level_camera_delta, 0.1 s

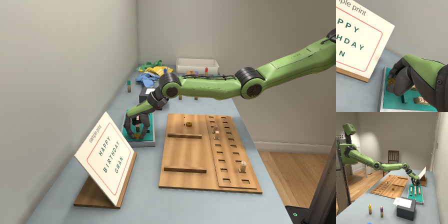R -103 442 742, -5 100 -8, -97 -4 22, 16, tips 15 27 124, 23 57 125, 7 61 125, -10 42 56. Base. Camera 482, 1 42 91, 100 -3 0

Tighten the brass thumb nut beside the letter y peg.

R501502501500500500485t502511497i499495498m499494498r500500500 B500500500
